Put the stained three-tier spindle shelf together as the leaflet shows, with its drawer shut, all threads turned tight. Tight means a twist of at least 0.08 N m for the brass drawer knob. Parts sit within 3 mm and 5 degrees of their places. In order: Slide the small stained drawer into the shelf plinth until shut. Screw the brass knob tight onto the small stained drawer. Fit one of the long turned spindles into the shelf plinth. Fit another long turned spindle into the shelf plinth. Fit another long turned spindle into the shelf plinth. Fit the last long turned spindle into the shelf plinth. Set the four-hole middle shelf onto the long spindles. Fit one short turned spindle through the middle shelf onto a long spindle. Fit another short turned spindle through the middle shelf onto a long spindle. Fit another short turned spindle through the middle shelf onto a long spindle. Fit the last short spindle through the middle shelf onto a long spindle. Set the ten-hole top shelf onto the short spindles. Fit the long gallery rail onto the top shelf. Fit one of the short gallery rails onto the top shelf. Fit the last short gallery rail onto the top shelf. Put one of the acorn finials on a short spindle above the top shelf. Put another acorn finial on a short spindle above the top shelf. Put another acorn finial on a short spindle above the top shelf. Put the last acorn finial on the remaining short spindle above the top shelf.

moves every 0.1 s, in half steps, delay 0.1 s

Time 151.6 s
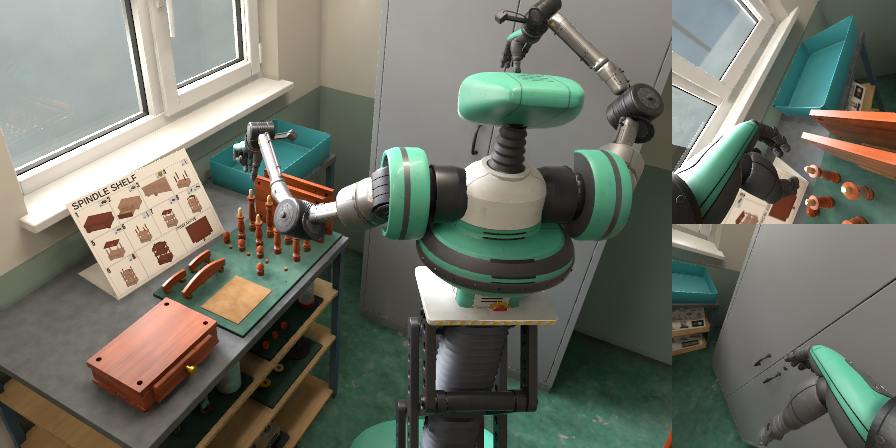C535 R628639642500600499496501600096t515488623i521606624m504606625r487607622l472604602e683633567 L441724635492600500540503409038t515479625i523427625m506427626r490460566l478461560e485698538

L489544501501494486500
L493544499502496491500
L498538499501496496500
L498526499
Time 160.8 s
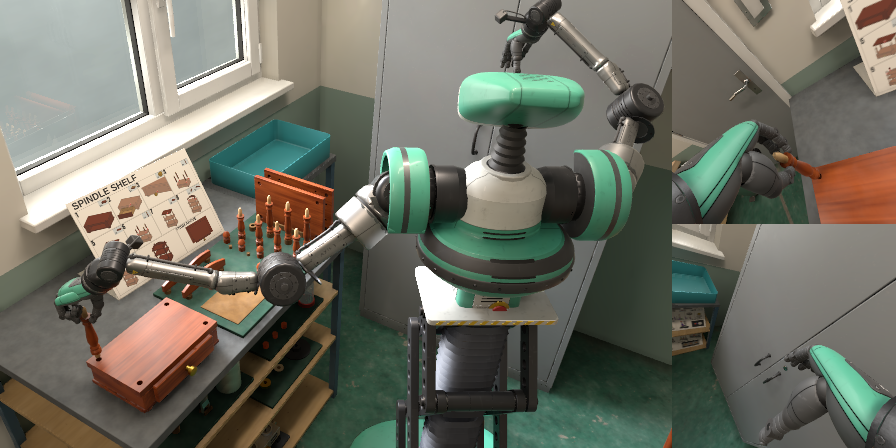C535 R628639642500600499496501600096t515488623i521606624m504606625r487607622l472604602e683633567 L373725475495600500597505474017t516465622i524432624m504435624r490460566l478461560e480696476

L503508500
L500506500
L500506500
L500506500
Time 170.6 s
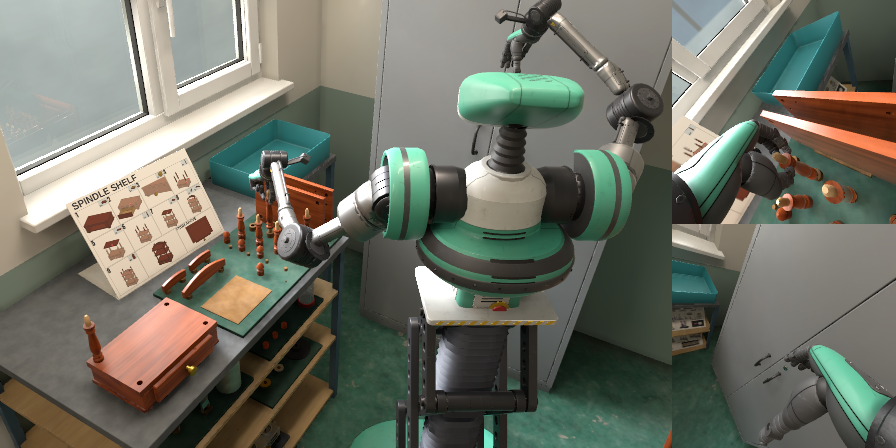C535 R628639642500600499496501600096t515488623i521606624m504606625r487607622l472604602e683633567 L456737626500600501544501410017t516465622i523432625m504435623r490460566l478461560e487708524

L483418486511496499500
L472422475519494495500
L462430464525492494500
L455442454528490494500
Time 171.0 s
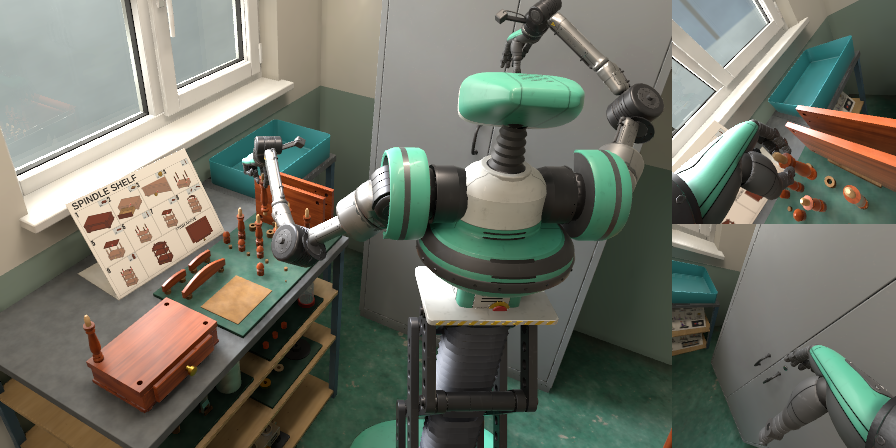C535 R628639643500600499496501600096t515488623i521606624m504606625r487607622l472604602e683633567 L451723623502599511547509412017t516465622i523432625m504435623r490460566l478461560e484706521

L454450445526490493500
L455462435522490495500
L455470428521492496500
L459480421517492498500
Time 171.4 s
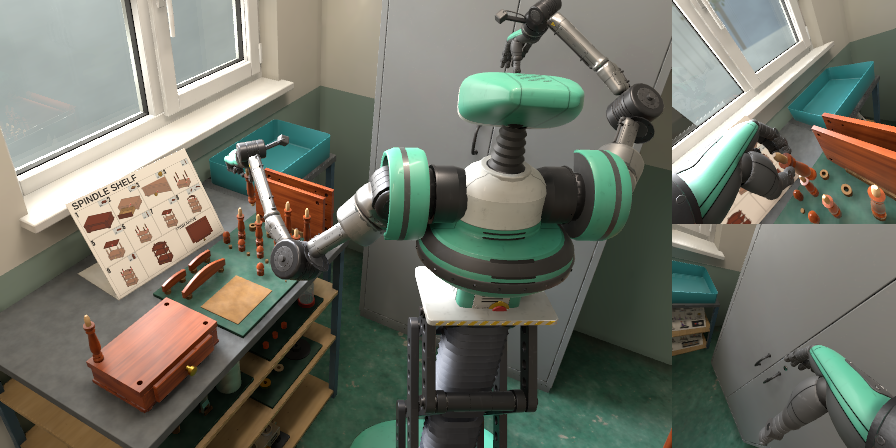C535 R628639642500600499496501600096t515488623i521606624m504606625r487607622l472604602e683633567 L441713610504595531554524419017t516465622i523432625m504435623r490460566l478461560e486711508

L459488413512492497500
L461498405507492498500
L462506400504494498500
L463510396503494500500
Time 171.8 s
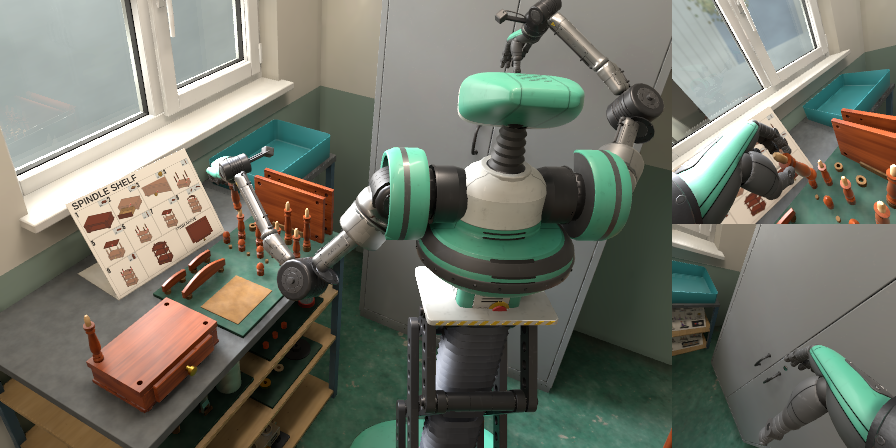C535 R628639642500600499496501600096t515488623i521606624m504606625r487607622l472604602e683633567 L433711594504592538558529424017t516465622i523432625m504435623r490460566l478461560e489714500

L463510396503494500500
L460510396498494499500
L459506398494494498500
L458504399490494500500
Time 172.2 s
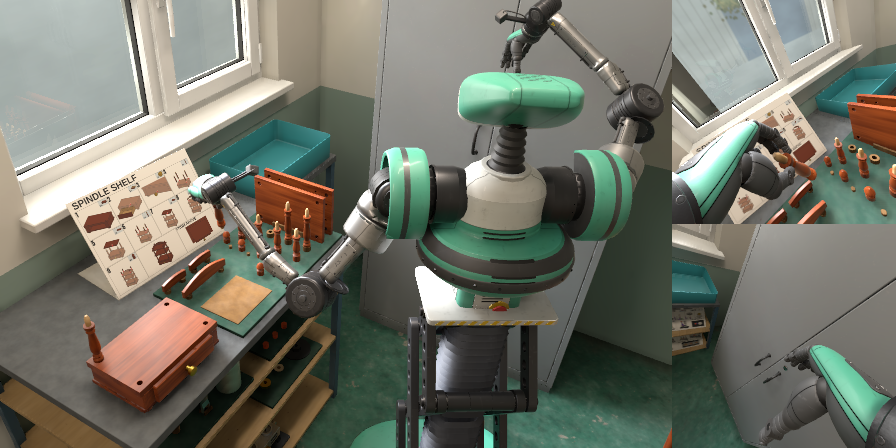C535 R628639642500600499496501600096t515488623i521606624m504606625r487607622l472604602e683633567 L425713573502592539561529427017t516465622i523432625m504435623r490460566l478461560e494716490

L456500401487494500500
L454496401483492499500
L452492403478492498500
L451492404473492499500
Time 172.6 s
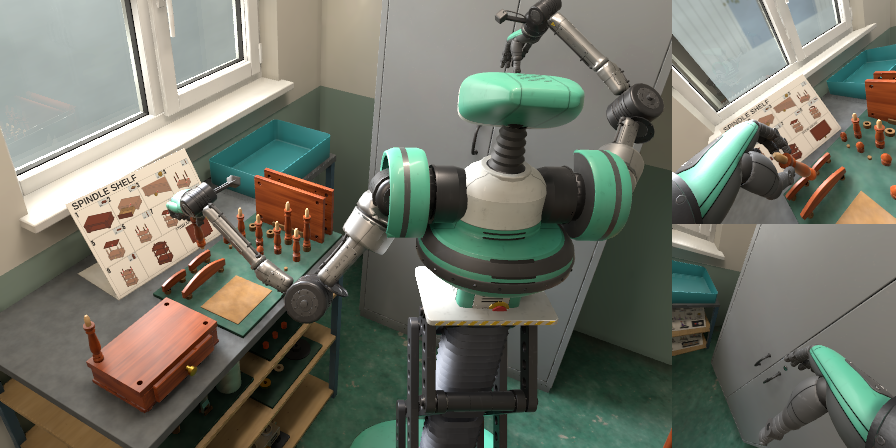C535 R628639642500600499496501600096t515488623i521606624m504606625r487607622l472604602e683633567 L414713549501596528566521428017t516465622i523432625m504435623r490460566l478461560e492712482

L450490409472492500500
L452494416472492500500
L458502425474494500500
L466516440479496501500
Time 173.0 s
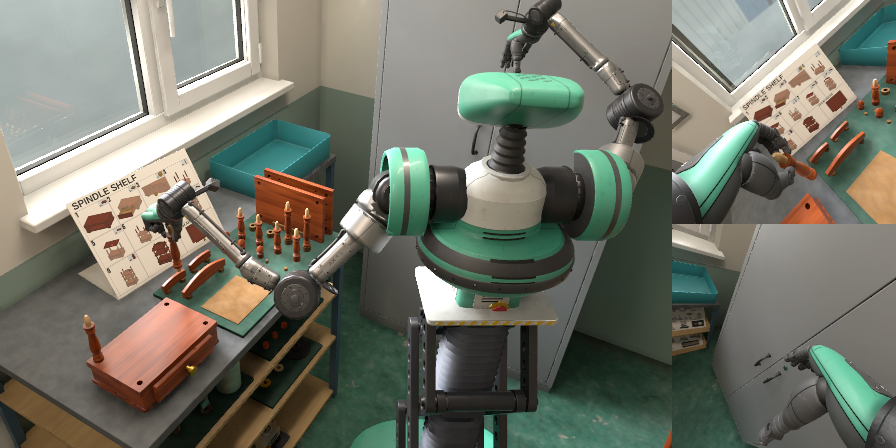C535 R628639642500600499496501600096t515488623i521606624m504606625r487607622l472604602e683633567 L405712533500599512569508428017t516465622i523432625m504435623r490460566l478461560e488706478

L474528453483496499500
L483538471487496500500
L491544482
L496542492
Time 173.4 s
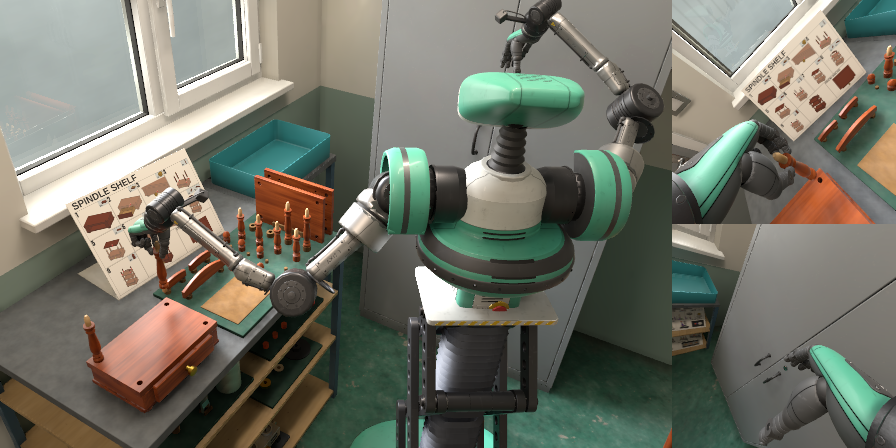C535 R628639642500600499496501600096t515488623i521606624m504606625r487607622l472604602e683633567 L400718524500600501571500429017t516465622i523432625m504435623r490460566l478461560e486703476

L500528497
L500514500
hold
L500500500
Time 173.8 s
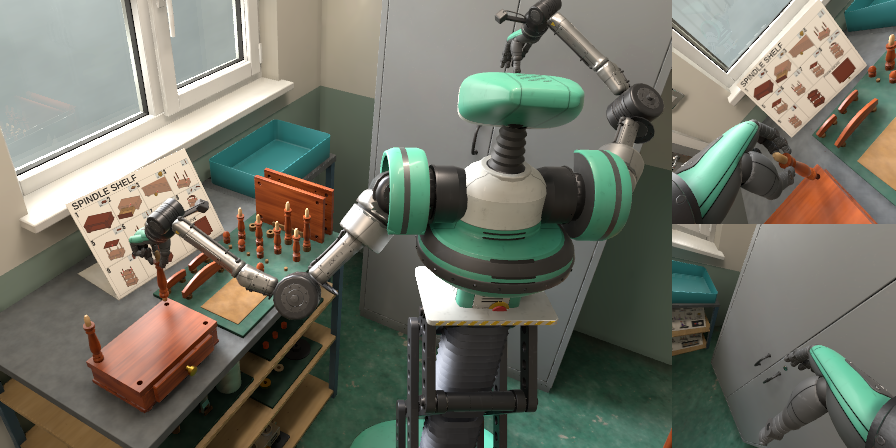C535 R628639642500600499496501600096t515488623i521606624m504606625r487607622l472604602e683633567 L400724523500600501571500430017t516465622i523432625m504435623r490460566l478461560e488705476

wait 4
L501502498
L503504497
L503508497503500500500
L504508495504500501500
L504510495504500501500
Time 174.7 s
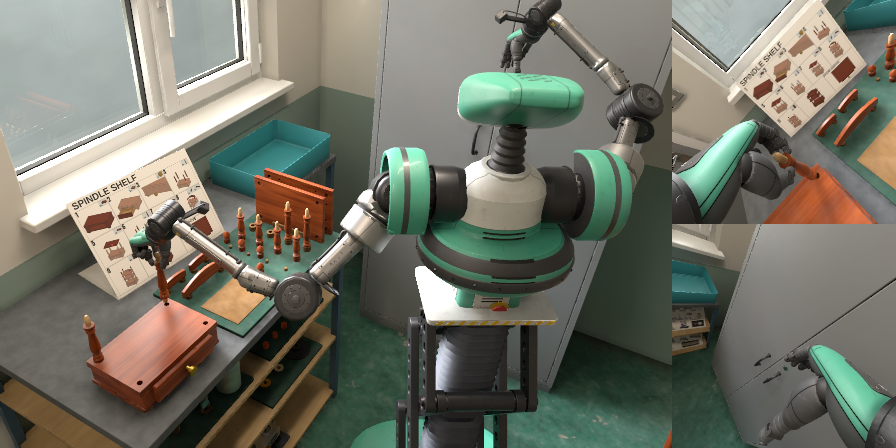C535 R628639642500600499496501600096t515488623i521606624m504606625r487607622l472604602e683633567 L400725523500600501571501430017t516465622i523432625m504435623r490460566l478461560e488706476

L503510497
L501508498
L501506498
L500506500
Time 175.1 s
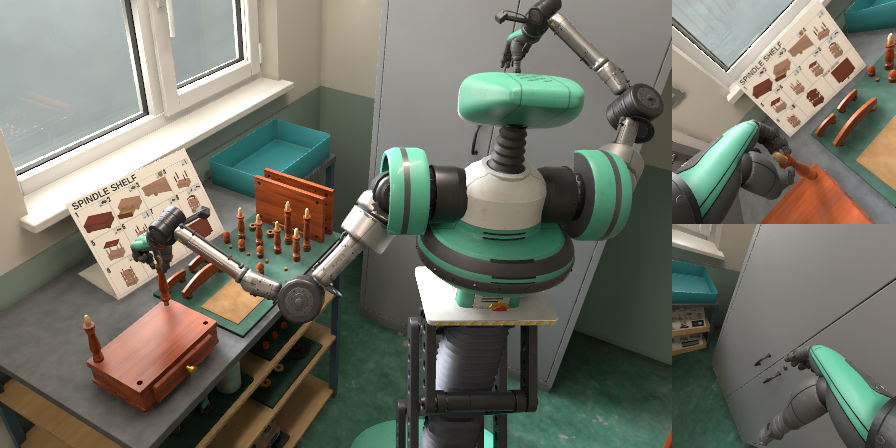C535 R628639642500600499496501600096t515488623i521606624m504606625r487607622l472604602e683633567 L400727522500600503571502430017t516465622i523432625m504435623r490460566l478461560e490707475

L500506500
L500506500
L500506500
L500508500
